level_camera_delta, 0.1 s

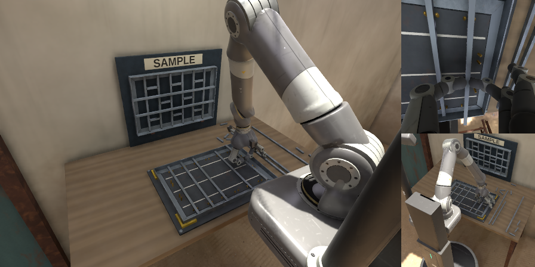R 225 638 789, 17 98 5, 85 -17 49, 3, tips 0 -15 157, 30 95 176, 0 11 159, -30 95 176. Base. Camera 680, 2 53 85, 100 -3 0

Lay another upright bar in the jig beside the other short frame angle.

R500506502501500500497t500514492i500500500m500478486r500500500 B500500500
